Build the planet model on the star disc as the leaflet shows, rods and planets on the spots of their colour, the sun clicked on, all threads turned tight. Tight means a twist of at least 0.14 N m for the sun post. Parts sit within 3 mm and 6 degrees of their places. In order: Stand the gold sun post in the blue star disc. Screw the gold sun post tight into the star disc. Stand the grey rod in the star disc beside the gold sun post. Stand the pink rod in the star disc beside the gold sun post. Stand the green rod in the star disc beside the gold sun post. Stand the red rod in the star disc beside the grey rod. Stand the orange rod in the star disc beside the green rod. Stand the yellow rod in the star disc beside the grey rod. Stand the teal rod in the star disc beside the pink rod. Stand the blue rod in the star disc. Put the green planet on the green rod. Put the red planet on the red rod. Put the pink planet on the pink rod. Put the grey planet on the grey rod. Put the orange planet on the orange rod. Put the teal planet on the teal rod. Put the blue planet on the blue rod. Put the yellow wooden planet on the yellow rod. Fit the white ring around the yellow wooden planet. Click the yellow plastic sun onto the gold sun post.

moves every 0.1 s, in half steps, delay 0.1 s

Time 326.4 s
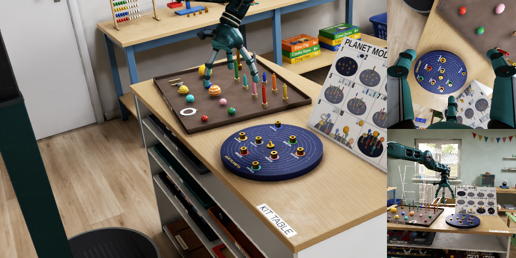C529 R511644591500600500589500546148t500416653i573542653m427542653e464566603

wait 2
R503500503502496498500
R509500506505492497500
R517500508507486495500
R522500511510480494500
R524500514512476492500e498528500
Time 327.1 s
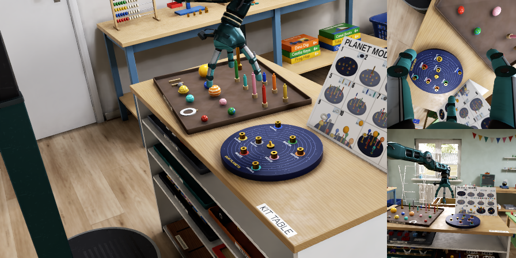C529 R514644592502600504585496552148t500416653i573542653m427542653e464568603

R527496516514470491500e496530501
R527494518515464489500e495538503
R527492518515460489500e489540504
R525490518513456489500
R519488517511450488500
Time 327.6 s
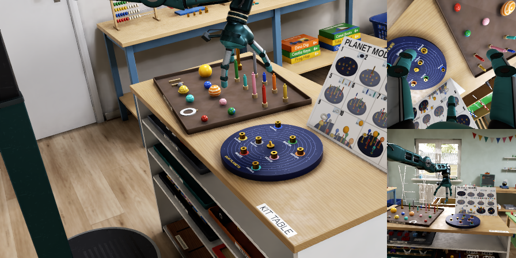C529 R521643597507598519564482574148t500416653i573542653m427542653e462576604

R512484517509446488500
R505484513507444487500
R498482508505444489500
R489480504500444490500
R484480500496442491500
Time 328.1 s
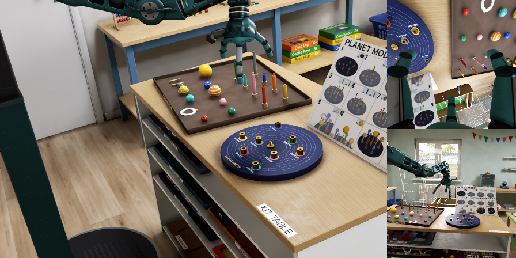C529 R522638601505596528518472594148t500416653i573542653m427542653e459589605

R479480495494442490500
R476480490490446491500
R470480487487448493500
R469480485485452494500
R467482482485456494500
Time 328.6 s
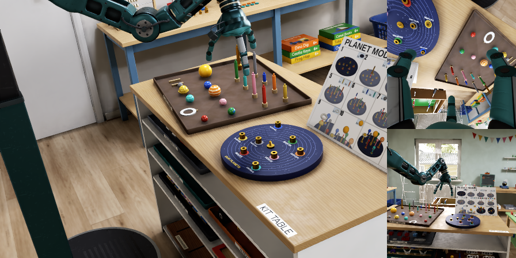C529 R516633598500598520468481593148t500416653i573542653m427542653e452602606

R469482483482460496500
R469484483482466496500
R473486484484472496500
R477488484488476499500
R482490488490482500500
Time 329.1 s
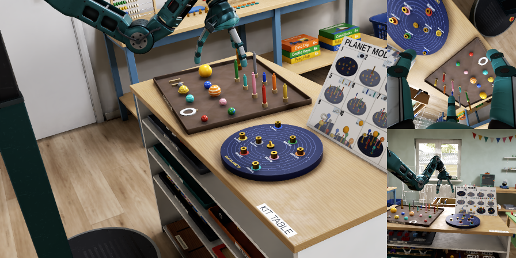C529 R508628593500600505440496580148t500416653i573542653m427542653e446611606

R486492491492488500500
R491496494494492499500
hold
hold
hold
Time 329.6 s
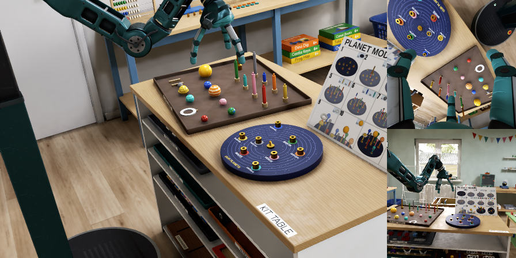C529 R506627591500600500433500574148t500416653i573542653m427542653e444613606

hold
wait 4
B500500493
B500500477
B500500459
R499500496 B500500451
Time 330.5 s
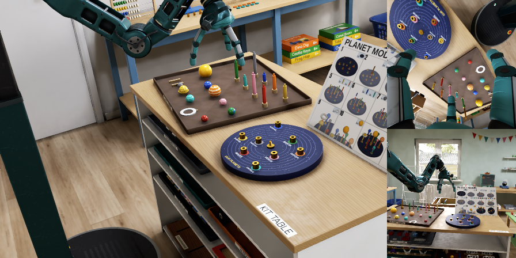C529 R505627586500600500436500577148t500416653i573542653m427542653e444613604

B500500456
B500500471
B504500489
R501498506 B515500500
B531500503
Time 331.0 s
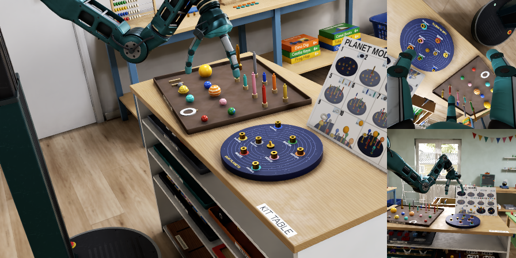C529 R503627569501600500445500584148t500416653i573542653m427542653e445613594

B543500501
B548500500
B544500500
B531500500
B514500500
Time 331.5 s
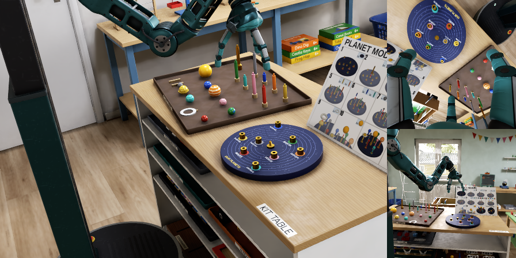C529 R526628578500600500445500583148t500416653i573542653m427542653e464613601

hold
hold
hold
hold
hold
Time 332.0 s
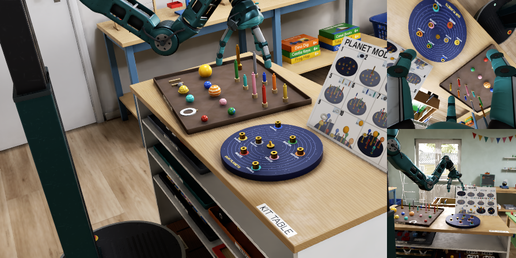C529 R525626577501600500445500583148t500416653i573542653m427542653e467613602

hold
hold
hold
hold
hold
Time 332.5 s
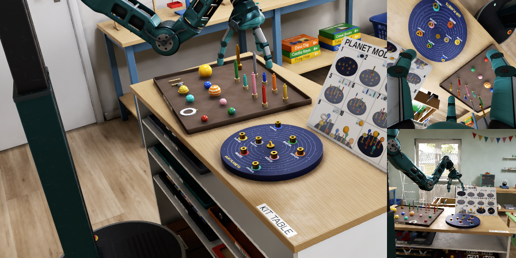C529 R525627578500600500445500583148t500416653i573542653m427542653e467613602

R503502513500496500500t500505500i495497500m505497500
R500502529500492500500t500511500i491495500m509495500
R498500555500484500500t500511500i490494500m510494500
R497502577500478498500t500509500i491495500m509495500
R499502596502474498500t500506500i491495500m509495500
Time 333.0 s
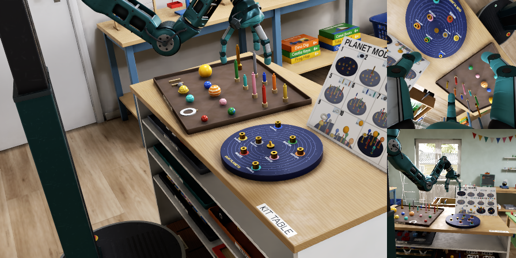C529 R526627586501600500438500578129t500427653i563536653m437536653e467614605

R498504606502470498500t500505500i491495500m509495500
R500504609502468498500t500505500i491495500m509495500
R500504609500468498500t500507500i491495500m509495500
R498502608500470498500t500508500i490494500m510495500
R498504608502470498500t500508500i490494500m510494500
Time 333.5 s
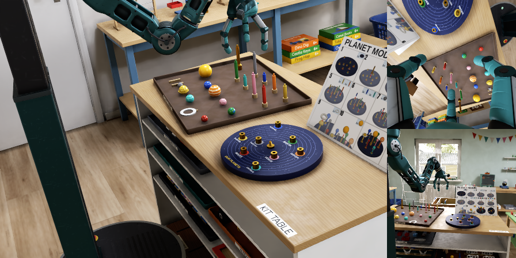C529 R526628614502600501419501558102t500437653i550529653m451529653e464617618

R500504609502468498500t500508500i490494500m510494500
R500504609502468498500t500508500i490494500m510494500
R500502609500470498500t500508500i489494500m511494500
R500502609500470498500t500509500i489494500m511494500
R498504608502468498500t500512500i489494500m511494500
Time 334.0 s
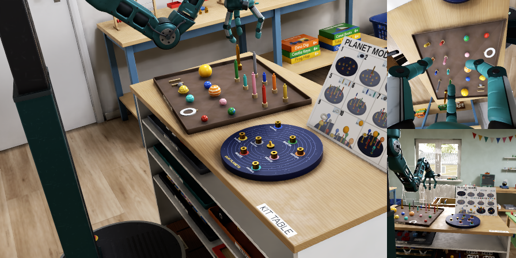C529 R525629643503600502406502533070t500450653i534520653m466520653e462618631

R498504608503468497500t500512500i489494500m511493500
R498504608501470496500t500513500i495497500m505497500
R500502609501470496500t500513499i494497499m506497499
R500502607503468497500t500513499
R498502606503468497500t500504499i493496498m507496498
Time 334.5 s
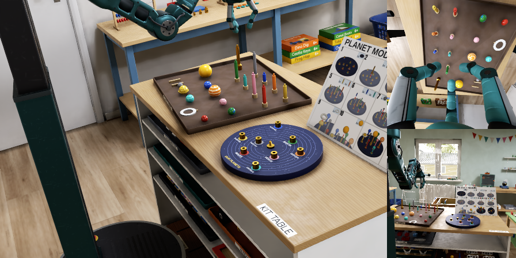C529 R525630672504600504400504505039t500469653i523513653m477513653e460614644

R498504608501470496500t500511495i482489491m518489491
R498504608501470496500t500503500i500500501m500500501
R500504609501468496500t500508498i493496497m507496497
R500502609501468496500t500495503i509505504m491505504
R500502609501470496500t500498502
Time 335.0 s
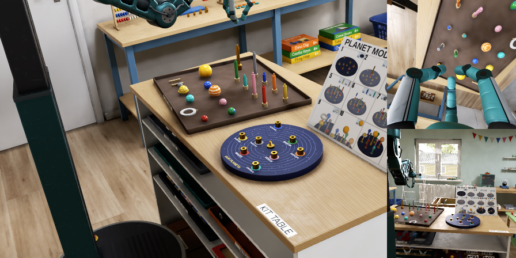C529 R525631701506600505403507476017t500480650i513507650m487507650e459607656

R498502606501470496500
R499502602501470496500
R501502595501472496500
R501502574503478497500
R500500553503484497500
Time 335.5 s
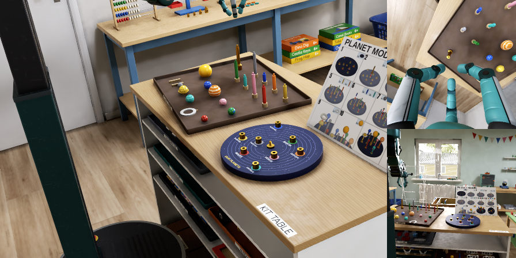C529 R524632727506600506413508452029t500477653i520511652m480511652e460592669

R501500531
R502498517500496498500
hold
hold
R500502498
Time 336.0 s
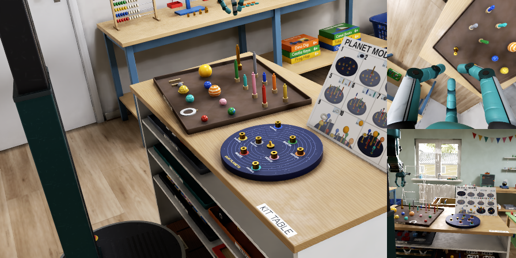C529 R524632734507600507416510446029t500477653i520511652m480511652e460583673

hold
hold
hold
R500502500
R500514500e500516498
R500528500e500532498
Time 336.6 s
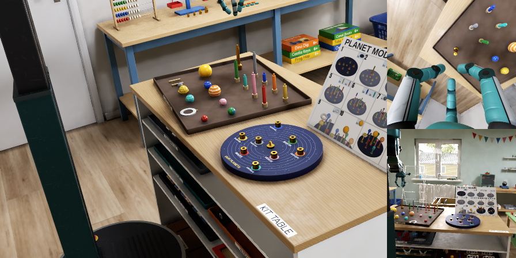C529 R524632734507599507416510447029t500477653i520511652m480511652e460584673

R500542500e500546498
R502550500e500548498
R500558500e500550498
R500554500e500548498
R500548500e500548500
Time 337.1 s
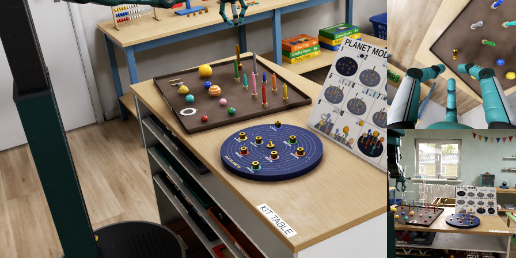C529 R524645734507599507416510447029t500477653i520511652m480511652e460595673

R500544500e500546500
R500546500e500548498
R500546500e500548498
R500546500e500548498
R500536500e500546500
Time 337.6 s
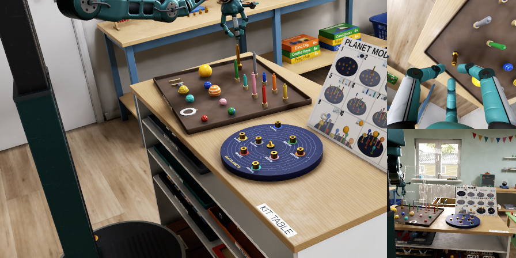C529 R524658734507599507416510447029t500477653i520511652m480511652e460607673

R500522500e500534500
R500508500e500514500
hold
hold
hold
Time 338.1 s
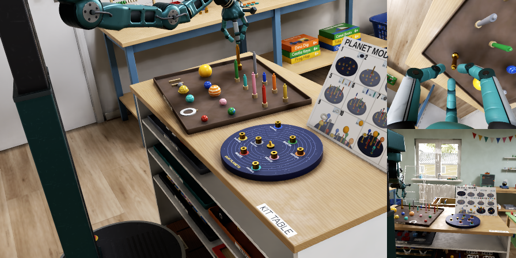C529 R524662734507599507416510447029t500477653i520511652m480511652e460614673

hold
R498512498
R497526495502498500500
R499542496
R500554498
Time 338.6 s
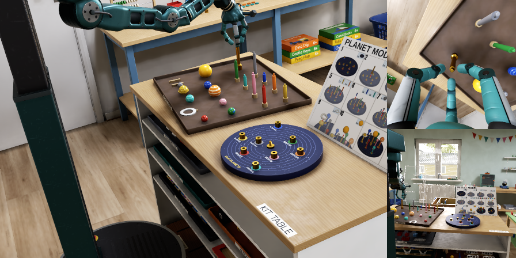C529 R524665733507599508416510446029t500477653i520511652m480511652e460616672

R500546500
R498532502
R500516502
hold
hold
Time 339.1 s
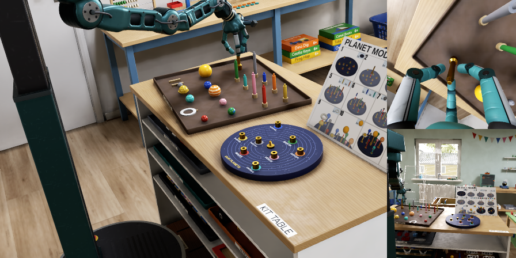C529 R524674733507599508417510446029t500477653i520511652m480511652e459618672

Rt500503500i498499500m502499500
Rt500509500i494496500m507496500
Rt500512500i490494500m510494500
Rt500503499i496498499m504498499
Rt500512493i484491491m516491491
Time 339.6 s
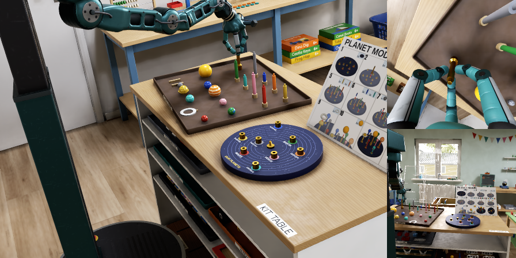C529 R524674733507599508417510446013t500486653i513508652m487508652e459618672

Rt500522486i473484480m527485480
R500498498t500529482i467481472m533481472
R500492500t500527483
R500486500i467481472
R500478500
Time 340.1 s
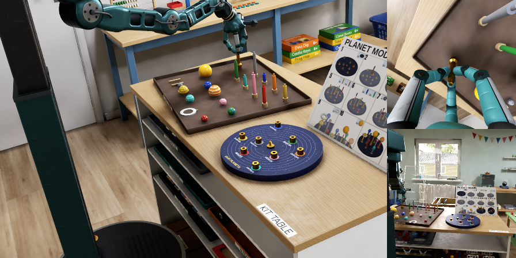C529 R524673733507599508416510446007t500489650i511506650m490506650e459618671

R500470498
R501452496500502500500
R500432492500506500500
R501414480500508500500
R502406464500510502500
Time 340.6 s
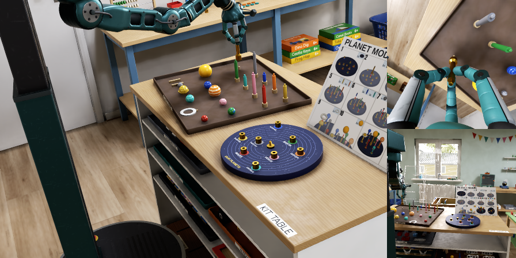C529 R524661732508599508415511448007t500489650i511506650m490506650e459618672

R504414439500514502500
R504428419498518502500
R506452403497520503500
R508470395499522504500
R509486389499522504500
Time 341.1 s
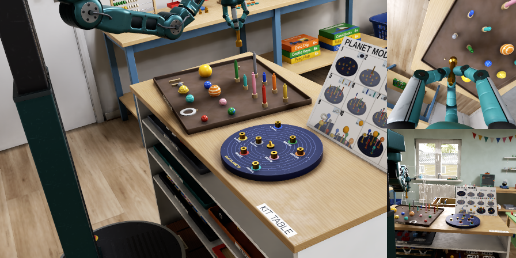C529 R525642713508599507408510461007t500489650i511506650m490506650e462621667

R507496387497522503500
R507504387498522502500
R507508387498522502500
R507510387497522503500
R509510389497522503500
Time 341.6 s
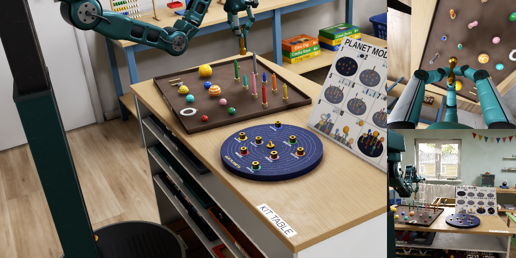C529 R527642683508600505402508480007t500489650i511506650m490506650e465632654

R509512389500522502500
R507510389500522502500
R507510389498522502500
R507510391498522502500m532483473
R507510391498522502500
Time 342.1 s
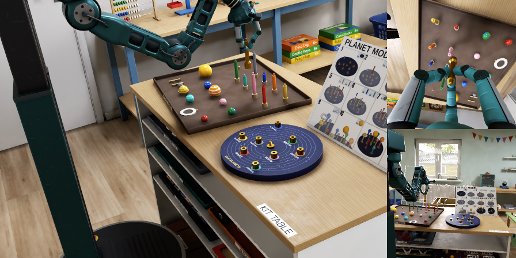C529 R529645654507600503400507500007t500489650i511506650m490506650e468639639

R507510389498524502500m532483473
R507510389500522502500m532483473
R507510391500522500500m532483473
R507510391498522500500m532483473
R508508391498522500500m532483473
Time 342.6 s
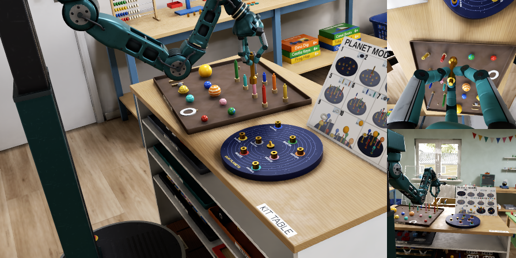C529 R531648624507600502402506521007t500489650i511506650m490506650e469642624

R508508391498522500500m532483473
R507510391498522502500m532483473
R507510389498522502500i467482472m532483473
R507510389500522500500i467482472m532483473
R507512391500522498500i467482472m532483473
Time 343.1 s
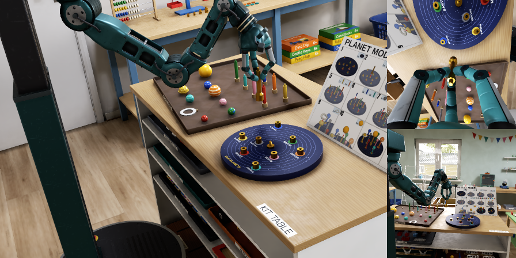C529 R533650595506600499409506540007t500489650i511506650m490506650e469642609

R507512391498522500500i467482472m532483473
R507514391498522500500i467482472m532483473
R508518395498522500500i467482472m532484473
R507524407498520498500i467482472m532484474
R505526425498516498500i467482472m532484474
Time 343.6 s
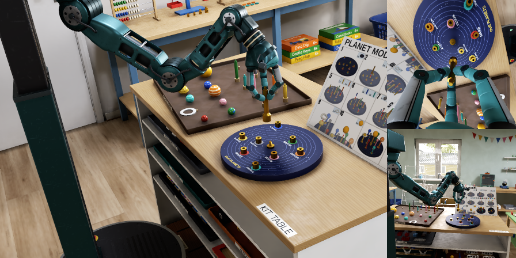C529 R535655567506600498419506558007t500489650i511506650m490506650e468640595

R501526451498510500500i467482472m532484474
R501520476498506500500i467482472m533484474
R500512492i467482472m533484474
R500504500i466482472m533484474
Ri466482472m533484473
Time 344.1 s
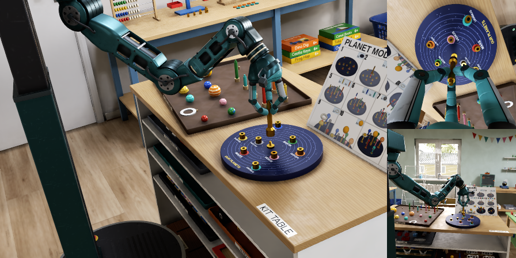C529 R535660557506600497423506563007t500489650i511506650m490506650e467640590

Ri466482472m533484473
Ri466482472m533484473
Ri466482472m533484473
Ri466482472m533484473
Ri466482471m533484473
Ri466482471m533484473
R500500500i466482471m533484473
R498508500i466482471m533484473
R496516501i466482471m533484473
R496520501i466482471m533484473
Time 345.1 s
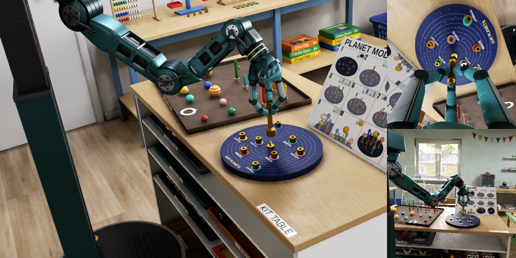C529 R535661557506600497423507563007t500489650i511506651m490506651e467640590

R498520500i466482471m533484473
R498518500i466482471m533484473
R498514500t501526484i466482471m533484473
R500510500i466482471m533484473
R500508500i466482471m533485473
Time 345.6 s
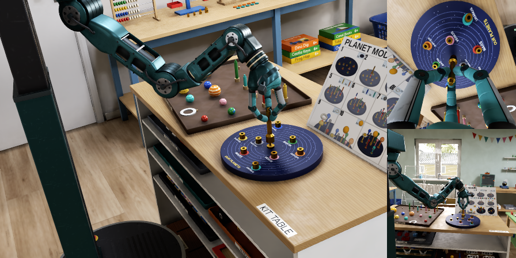C529 R535666557506600497423507563007t500489651i511506651m490506651e465643591

R500510500i466482471m533485473
R500510500i466482471m533485473
Ri466482471m533485473
R498502500i466482471m533485473
Ri466482471m533485473
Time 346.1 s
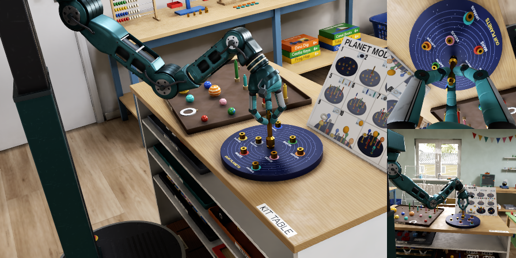C529 R535668557506600497423507563007t500489651i511506651m490506651e464644591

Ri466482471m533485473
Rt501526483i466482471m533485473
Rt501526483i466482471m533485473
R498502500500504500500t501526483i466482471m533485473
R500502502500538500500t501526483i466482471m533485473
R500502502502578500500t501526483i466482471m533485473
R500502502502600500500t501526483i466482471m533485473
R500502502500606502500t501526483i466482471m533485473
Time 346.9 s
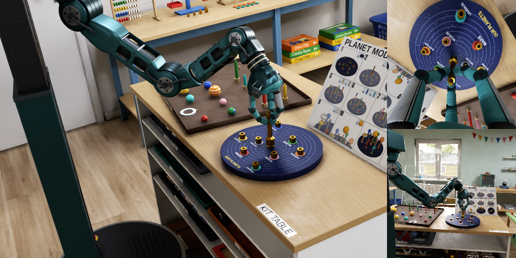C529 R535668557505600496443507582007t500489651i511506651m490506651e466642593

R500502502500608502500t501526483i466482471m534485473
R502502502500604502500t501526483i466482471m533485473
R500502502500588502500t501526483i466482471m533485473
R500502502500568500500t501526483i466482471m533485473
R502502502500556500500t501526483i466482471m534485473
